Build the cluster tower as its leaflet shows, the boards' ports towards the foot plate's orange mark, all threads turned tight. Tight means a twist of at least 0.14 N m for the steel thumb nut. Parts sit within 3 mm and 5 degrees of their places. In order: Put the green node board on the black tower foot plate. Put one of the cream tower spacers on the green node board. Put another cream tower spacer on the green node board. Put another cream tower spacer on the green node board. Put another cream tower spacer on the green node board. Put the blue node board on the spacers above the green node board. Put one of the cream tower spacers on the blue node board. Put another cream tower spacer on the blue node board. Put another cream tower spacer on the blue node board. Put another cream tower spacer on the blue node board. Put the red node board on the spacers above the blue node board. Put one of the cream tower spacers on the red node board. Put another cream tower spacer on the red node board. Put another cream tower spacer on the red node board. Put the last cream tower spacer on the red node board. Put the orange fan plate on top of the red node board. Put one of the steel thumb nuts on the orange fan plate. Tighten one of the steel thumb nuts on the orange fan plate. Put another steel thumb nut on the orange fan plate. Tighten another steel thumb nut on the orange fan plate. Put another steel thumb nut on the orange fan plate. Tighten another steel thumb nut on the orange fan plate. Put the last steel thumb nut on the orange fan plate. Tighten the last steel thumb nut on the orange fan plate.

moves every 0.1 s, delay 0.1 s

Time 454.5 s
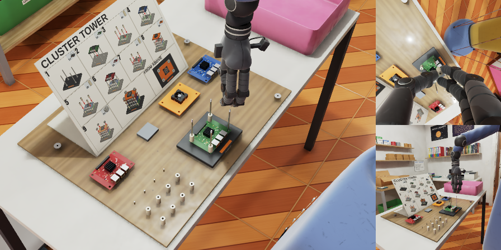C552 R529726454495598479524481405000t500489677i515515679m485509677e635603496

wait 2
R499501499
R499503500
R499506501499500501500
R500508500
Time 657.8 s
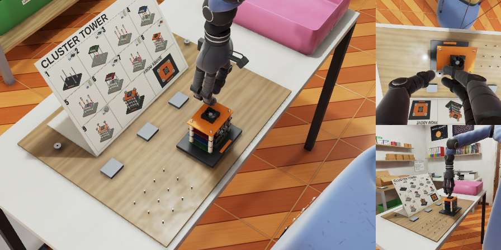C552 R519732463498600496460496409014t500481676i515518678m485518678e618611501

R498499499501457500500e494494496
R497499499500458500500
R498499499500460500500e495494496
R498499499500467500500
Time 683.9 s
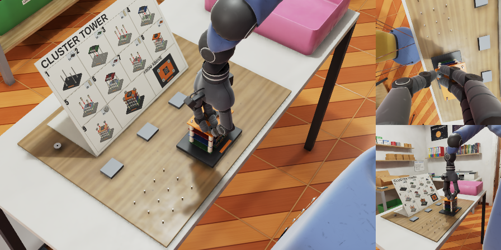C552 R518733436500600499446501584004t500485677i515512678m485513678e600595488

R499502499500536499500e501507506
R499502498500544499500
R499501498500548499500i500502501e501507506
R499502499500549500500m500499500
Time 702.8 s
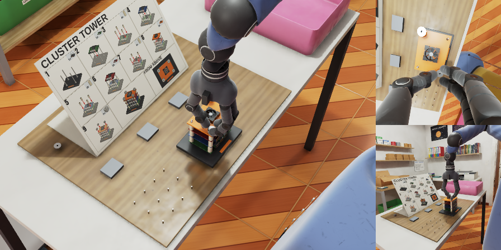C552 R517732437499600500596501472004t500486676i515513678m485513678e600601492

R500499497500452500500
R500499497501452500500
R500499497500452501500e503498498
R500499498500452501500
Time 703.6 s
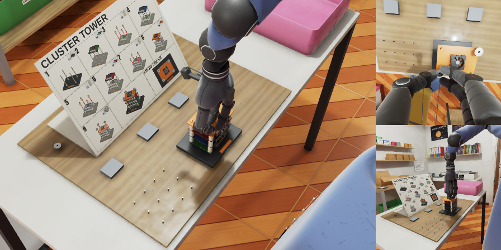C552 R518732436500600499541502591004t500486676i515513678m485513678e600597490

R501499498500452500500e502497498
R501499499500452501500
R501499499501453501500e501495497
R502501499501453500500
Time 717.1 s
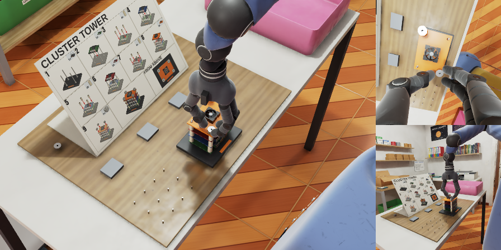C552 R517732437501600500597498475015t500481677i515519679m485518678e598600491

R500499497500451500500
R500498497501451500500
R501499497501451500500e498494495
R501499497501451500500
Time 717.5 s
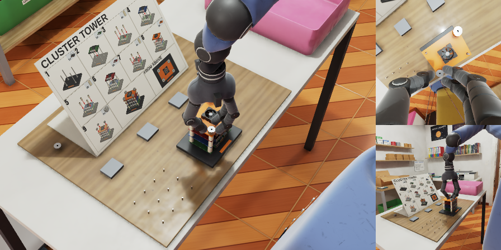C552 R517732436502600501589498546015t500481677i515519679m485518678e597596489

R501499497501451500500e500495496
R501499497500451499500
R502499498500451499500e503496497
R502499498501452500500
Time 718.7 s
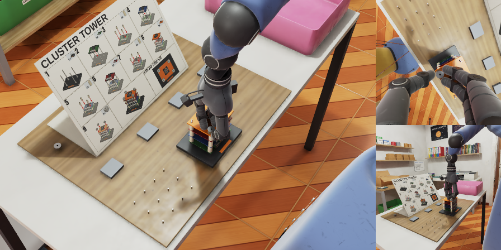C552 R519734436498600504465496594014t500481677i515518679m485517677e597594487

R499500498t500505500i500494500m500500501
Rt500507500i500493500m500495501
Ri500493500m500495501
Rt500506500i500492499m500495501
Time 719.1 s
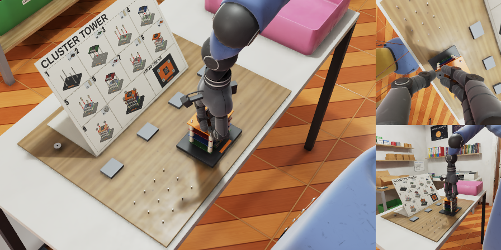C552 R518734436498600504465496594007t500485678i515514679m485515679e597594487

R500500499t500509498i500491497m500494500
Rt500512497i500489496m500493500
Rt500514495i500488495m500491498
Rt500516493m500489495
Rt500516492m500490496
hold
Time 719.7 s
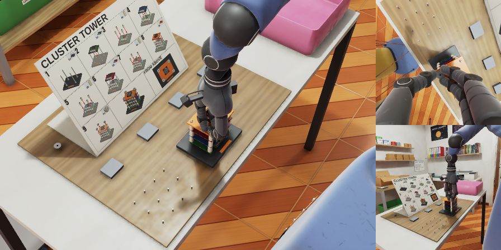C552 R519734435499600504465496594005t500486678i515513679m485513680e597594487

hold
hold
R499500499500509500500e499499499
R498500499500519500500
R498500499500530500500
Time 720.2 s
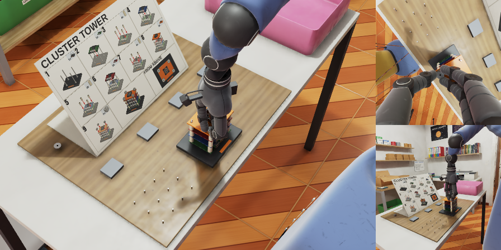C552 R518734435499600504483496598005t500486677i515513679m485513680e596594486

R497500499500538500500
R497500499500542500500e496505502
R497500500500544500500
R497500500500544500500m500493498e499506504
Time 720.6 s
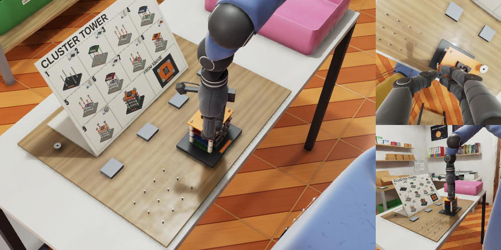C552 R518734435501600504536496593005t500486677i515513679m485513680e594595487

R498500500500542500500
R498500500500535500500m500492497
R499500500500525500500
R499500500500514500500i500492497m500491497e502502503
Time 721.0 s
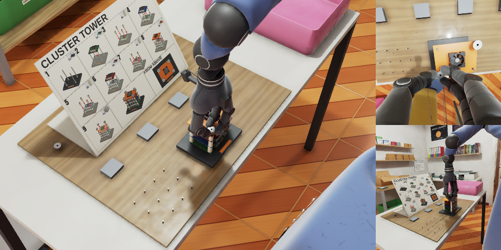C552 R517734436503600503578496562004t500486677i515513679m485514680e594597488

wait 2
R500500500
R500499500t500511495i500494498m500493498
R500498500t500504498i500498499m500498499
R500496500500499500500t500499500i500501500m500501500
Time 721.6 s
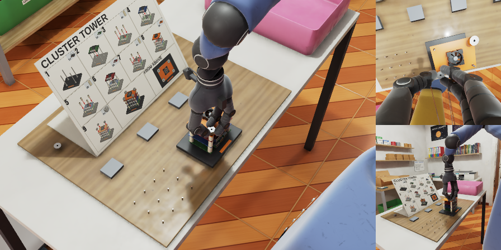C552 R517734436503600502579496561005t500486677i515513679m485515680e593597488

R500493499500493500500t500498500i500502500m500502500
R500491499500484501500t500497500i500504500m500503500
R501493498500472501500t500496499i500504499m500504499
R502497498500463500500i500504499m500504498e504495497
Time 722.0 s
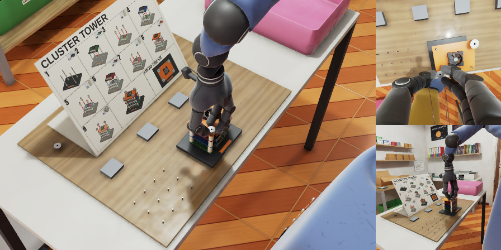C552 R517732436502600503568496574011t500483677i515516679m485518681e596595487

R501499498501458500500i500502499m500502498
R501499498501456500500m500499499
R501499498500456500500e506498500
R501499499500458500500
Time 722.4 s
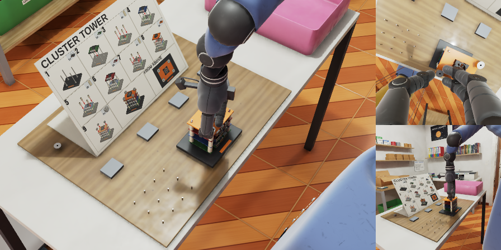C552 R518732435501600504511496599016t500481676i515519678m485519679e596593486

R501499499500466500500
R501500499500476500500
R501503499500487500500e502502502
R500506498500495500500
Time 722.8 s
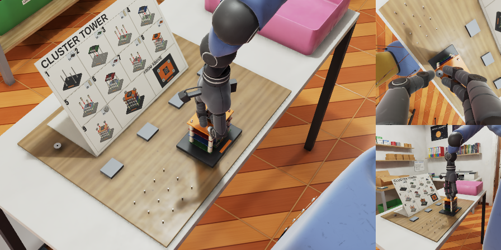C552 R518732436499600504467496594016t500481676i515519678m485519679e598593486

R499505498
R499503499
R500501499m500501500
hold
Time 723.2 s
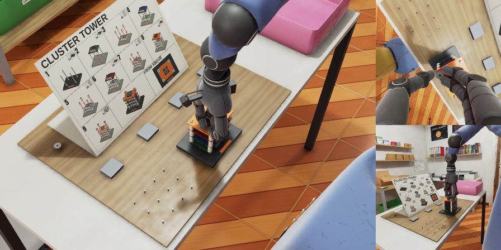C552 R518734436499600504465496594014t500481676i515519678m485516678e597593486

Rm500503500
Rm500503501
Rt500507500i500494501m500498501
Rm500495501
Rt500506500i500493500m500495501
Rt500509499i500493498m500495500
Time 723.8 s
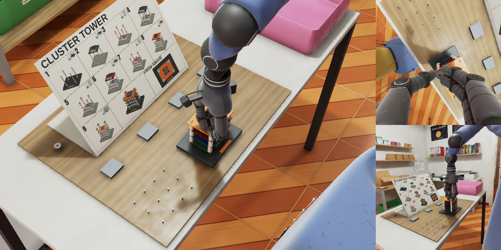C552 R518734436499600504465496594007t500484678i515514679m485514679e597594486

Rt500510498i500490497m500494500
Rt500511497i500489496m500493499
Rt500514495i500489495m500492498
Rt500515494i500489495m500489496
Rt500517492i500489495m500488495
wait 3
R499500499500509500500
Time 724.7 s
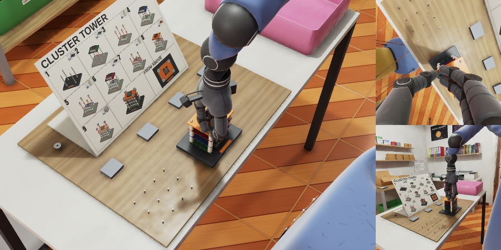C552 R518734435499600504465496594004t500486678i515511678m485514680e597594486

R499500499500519500500
R498500499500530500500e497503502
R498500500500539500500
R499500500500543500500i500494498m500487495e498505503
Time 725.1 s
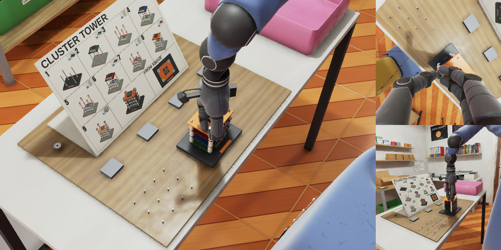C552 R518734435500600504505496600003t500486677i515509677m485515680e595594487

R499500500500543500500i500495498m500488496
R499500500500543499500
R499500500500542499500i500495498e498506504
R500500500500535500500t500514494i500495498
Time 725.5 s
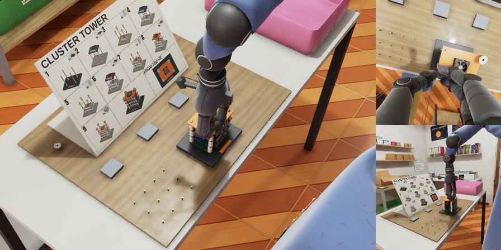C552 R517734436503600503563496578003t500487677i515509677m485515680e594596488

R500500499501526500500
R501500499501514500500
hold
R501500498500501500500
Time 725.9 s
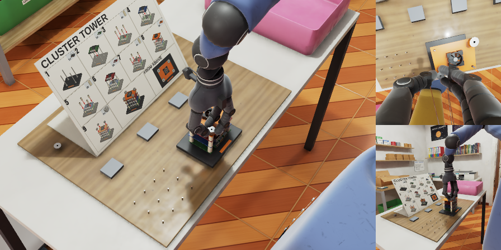C552 R517734436503600503579496561003t500487677i515509677m485516680e594597488

hold
Rt500511496i500496499m500490497
R501498498t500504499i500499500m500497499
R501496498500499500500t500499500i500501500m500501500
R501494498500492500500t500498500i500502500m500502500
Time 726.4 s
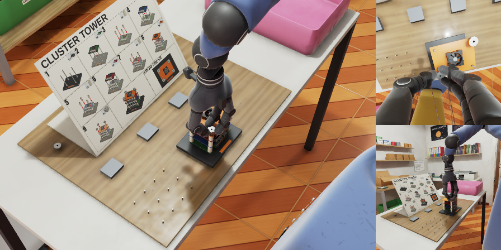C552 R517734436503600503579496561005t500486678i515510678m485517681e594597488

R501492497500483500500t500497499i500504499m500503499e505494497
R501493497500472500500t500496499i500505499m500504499e505492496
R501496497500463500500t500496499i500506500m500503499e504495497
R501499498500458500500i500505501m500500499e504497499
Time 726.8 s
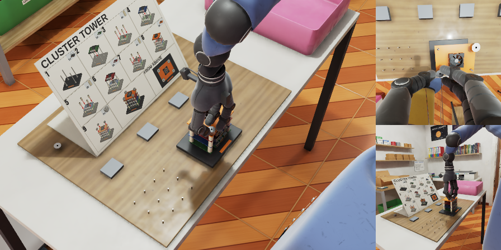C552 R517732435502600504550496587014t500481677i515515677m485520680e595594486

R501499499500456500500t500499500
R501499499500457500500m500498499
R502499499500458500500e507499501
R501500499500466501500
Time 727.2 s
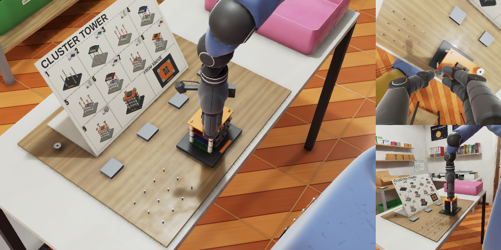C552 R518732436500600504488496599016t500480677i515517678m485519679e597593486

R501500498500476501500
R501503498500487500500
R500505499501495500500
R499505499
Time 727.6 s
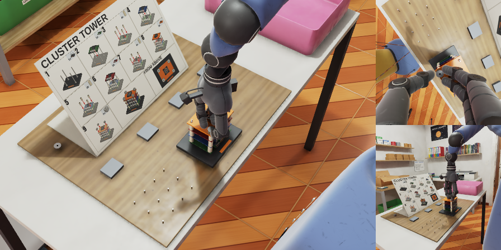C552 R518733436498600504466496594016t500480677i515517678m485519678e597593487

R499503498500500500500
hold
R500501499
hold
Rm500503501
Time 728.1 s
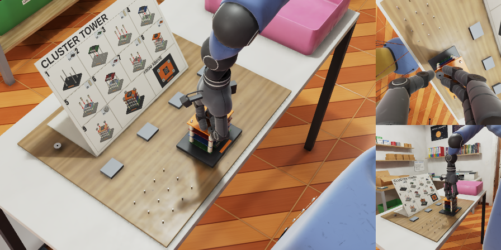C552 R518734436498600504465496594014t500480677i515517678m485516677e597594487

Rt500508500i500494501m500498501
Rm500495501
Ri500494500m500495501
Rt500509498i500495499m500495501
Rt500513496i500493497m500494500
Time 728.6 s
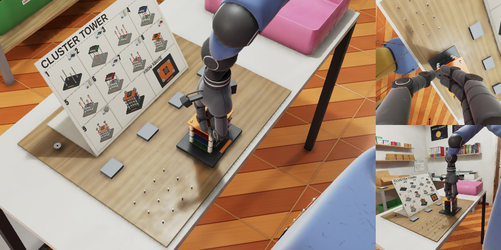C552 R518734436498600504465496594007t500484678i515513679m485515680e597594487

Rt500514495i500491496m500493499
Rt500515494i500489495m500490497
Rt500517492i500488495m500488495
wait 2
R499500499500507500500
R498500499500515500500e499501500
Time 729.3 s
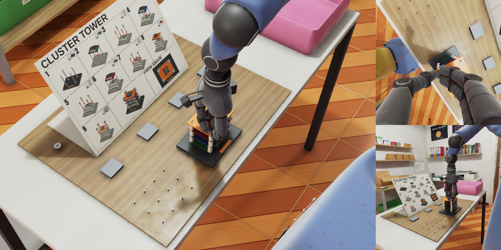C552 R518734435499600504471496596004t500486677i515511678m485514680e596594487

R498500499500524500500
R498500499500530500500
R499500499500527500500t500515494e498503502
R499500499500520500500t500511495i500492497m500487495
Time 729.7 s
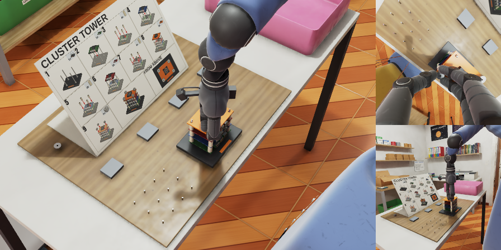C552 R518734435500600504505496600003t500486677i515509677m485515680e595594487

R500500499500511500500t500509496i500493497m500490496
R500499499500504500500t500507497i500494498
Rt500507497
Rt500506497i500496498
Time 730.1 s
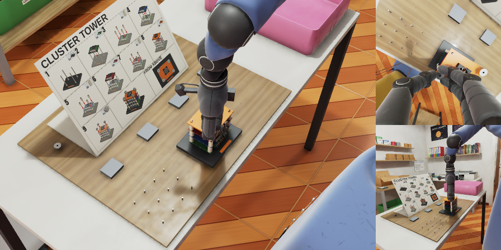C552 R517734436500600504514496599004t500485677i515508677m485515679e595594487

R500500499500502500500
R500500499500511500500
R500499499500521500500
R499499498500526500500e499503502
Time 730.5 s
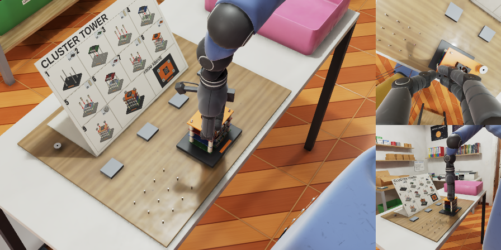C552 R517734436501600504529496596004t500485677i515508677m485515679e594595487

R499499498500525500500
R500499498500516500500
hold
hold
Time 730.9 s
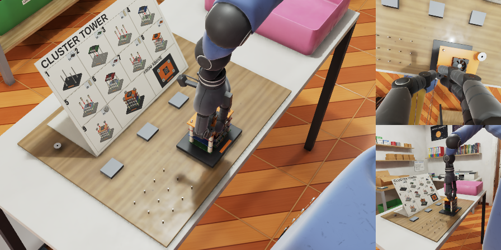C552 R517734436502600504551496586004t500485677i515508677m485515679e594596487

R500499498500511500500
R500499498500521499500
R500499498500526499500e500504503
R500499498500525500500
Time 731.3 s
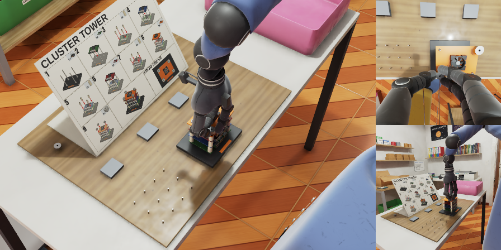C552 R517735436503600503570496571004t500485677i515508677m485515679e593597488

R500499498500516500500
hold
Rt500506498
Rt500505498
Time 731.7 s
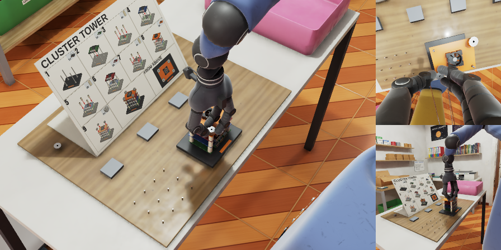C552 R517734436503600503579496561004t500484677i515507676m485516679e594597488

Rt500504498i500498499m500493497
R500497497t500501499i500499499m500497499
R500495497500499500500t500499500i500501500m500501500
R501493497500492500500t500498500i500502500m500502500
R501491496500484500500t500497500i500504500m500503500e506493497
R501493496500472500500t500496500i500505500m500504500e504492496
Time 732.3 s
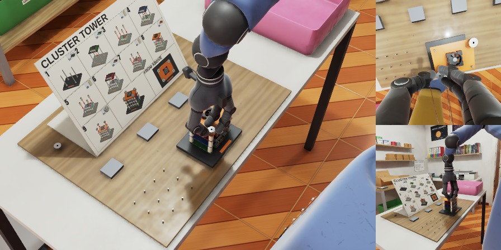C552 R517732436503600503571496570009t500482677i515509676m485518680e595595487

R501496497500463500500t500498500i500507501m500503500e504495498
R501499498500458500500m500501499e505498500
R501500499500456500500i500504501m500499499
R501499499500456501500i500503501m500498499e506498500
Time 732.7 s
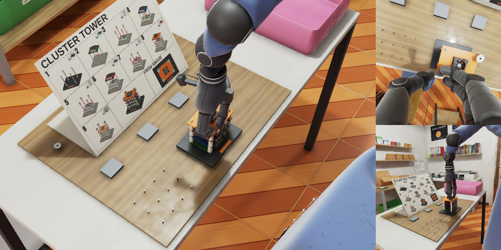C552 R518732435501600504527496596015t500480677i515515677m485520679e596593486

R501498499500458501500
R501499499500467500500
R501501499500476500500i500501500
R500503499500486500500
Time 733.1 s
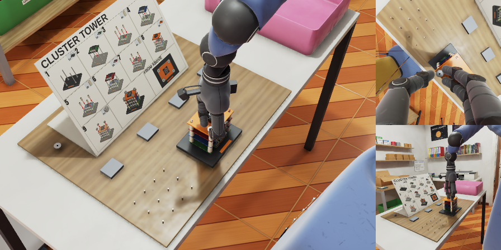C552 R518732435499600504473496596016t500480677i515517678m485519679e598593486

R500505498i500501500
R500505498e498502501
R500503499
R500501499m500501500
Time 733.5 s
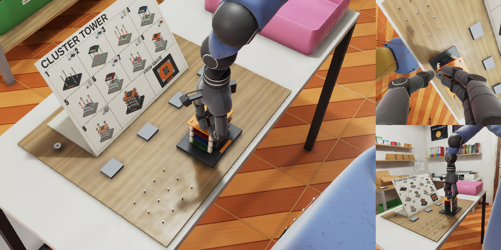C552 R518734436499600503465496594015t500480677i515518678m485517678e597593486

R500501499
hold
Rm500503501
Rt500508500i500494501m500498501
Rm500495501
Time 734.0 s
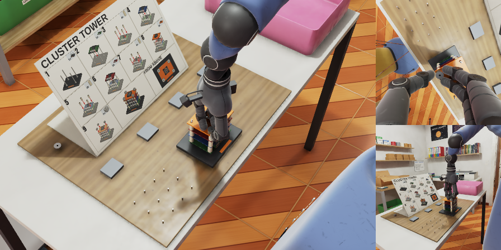C552 R518734436499600504465496594012t500482677i515517678m485516677e597593486

R500500498500500500500i500493500
Rt500509498i500493498m500495500
R499500499t500512497i500490497m500494501
Rt500514495i500489496m500494500
Rt500516493i500488495m500492498
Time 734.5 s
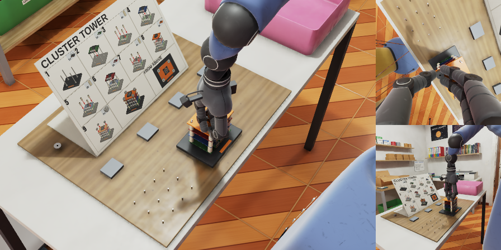C552 R518734435499600504465496594005t500485678i515512679m485514681e596593486

Rt500517492m500489495
hold
hold
hold
R499500499500507500500
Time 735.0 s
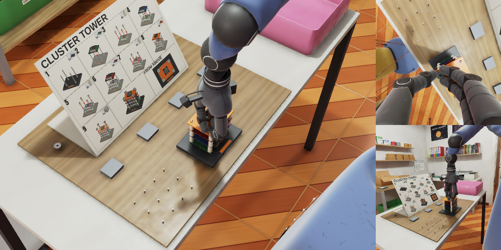C552 R518734435499600504465496594004t500486678i515511678m485514680e596593486

R499500499500515500500
R498500499500524500500
R498500499500530500500e498503501
R499499499500527500500
